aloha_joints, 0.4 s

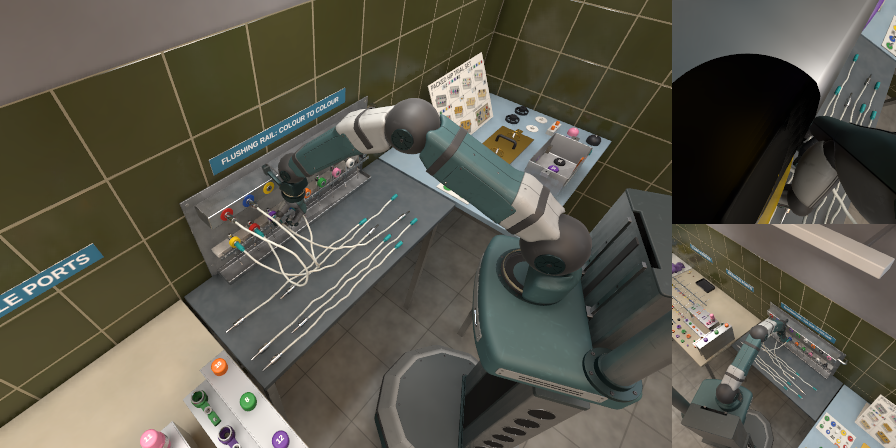R joints 14 58 76 41 112, 685 -125 151, 42 47 -78, -41 -66 -63, 8, tips 18 30 107, 18 64 108, 6 43 71. Torso joints 790. Base. Camera 335 516 983, 18 -63 -75, -96 -28 1
[0.238, 1.014, 1.319, 0.722, 1.954, 0.09, 0.018, 0.030, 0.107, 0.018, 0.064, 0.108, 0.006, 0.043, 0.071, 0.790, 0.000, 0.000, 0.000]

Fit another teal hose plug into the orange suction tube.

[0.241, 0.953, 1.372, 0.729, 1.942, 0.07, 0.018, 0.031, 0.107, 0.018, 0.063, 0.108, 0.006, 0.044, 0.074, 0.790, 0.000, 0.000, 0.000]
